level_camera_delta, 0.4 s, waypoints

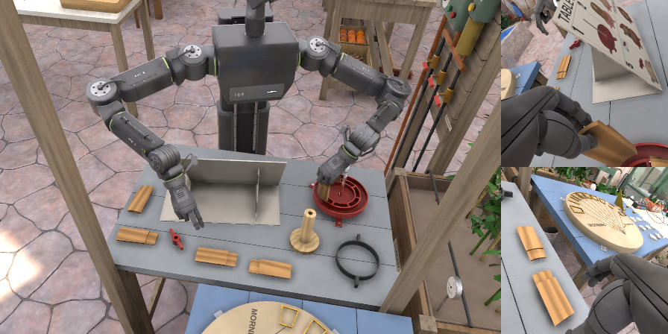R -137 917 739, 19 98 11, 39 2 -92, 70, tips 12 -2 105, 20 81 106, 6 81 106, -8 34 55, -18 33 50. L 278 899 891, 5 97 22, 88 -15 45, 3, tips 13 -33 105, 20 -49 105, 5 -48 105, -9 -35 47, -18 -35 43. Base. Camera 1837, 2 69 72, 100 -3 0

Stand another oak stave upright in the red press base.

R495504497497500501501t500500500i500500500m500500500r500500500l500500499 L503504500499501498497t502481492i498510496m500509495r500500500l500501501 B500500500
